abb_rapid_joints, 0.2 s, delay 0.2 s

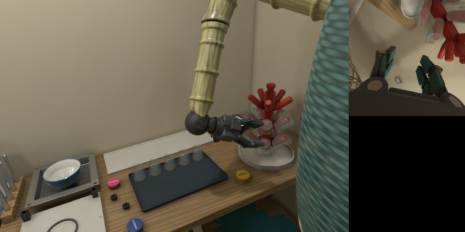R joints 113 8 26 120 -57 -88 -113, 429 -243 240, -51 -78 -37, 41 -60 68, 62. Torso joints 818. Camera 72 430 673, 70 -58 -42, -67 -74 -9
MoveAbsJ [112.9,8.2,25.8,120.0,-56.6,-87.7,-113.1], vmax, fine, tool0;
g_MoveTo 62.4;
Set_torso [818.5];

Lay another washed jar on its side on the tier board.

MoveAbsJ [112.0,14.6,30.4,108.2,-49.0,-87.0,-119.2], vmax, fine, tool0;
